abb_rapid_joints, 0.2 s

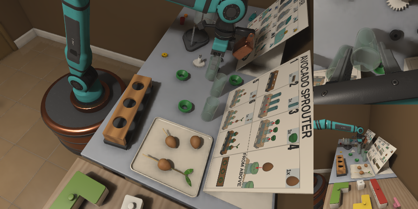R joints -2 11 86 0 83 2, 773 18 963, 0 -1 -100, 0 100 -1, 44. Camera 762 -615 1474, -20 56 -80, 94 35 1
MoveAbsJ [-1.6,11.2,86.0,-0.3,82.6,1.6], vmax, fine, tool0;
g_MoveTo 44.5;

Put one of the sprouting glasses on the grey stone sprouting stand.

MoveAbsJ [-1.6,11.2,83.7,-0.3,85.1,1.6], vmax, fine, tool0;
g_MoveTo 34.6;
